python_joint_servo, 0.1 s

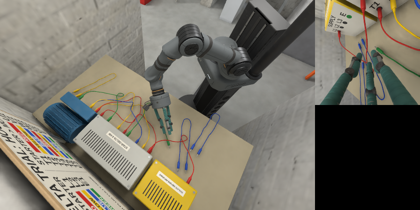R joints -78 87 56 98 -97 -76 -101, 459 330 100, -7 81 -58, 89 -21 -41, 30. Torso joints 815. Base. Camera 585 518 831, -13 -43 -90, -97 25 3
arm.servo_j([-1.354, 1.517, 0.977, 1.713, -1.699, -1.325, -1.758])
arm.gripper.move(0.030)
torso.move(0.815)
base.move(0.000, 0.000, 0.000)

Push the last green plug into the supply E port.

arm.servo_j([-1.339, 1.518, 1.072, 1.678, -1.685, -1.289, -1.831])
